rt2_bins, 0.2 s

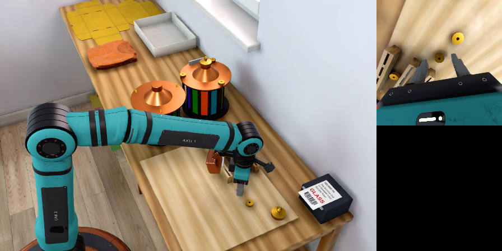R 659 -223 44, 0 1 -100, -73 -69 0, 58. Camera 84 -806 1072, 39 62 -68, 83 -56 -3

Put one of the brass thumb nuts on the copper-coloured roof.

0 128 128 120 126 128 128 167
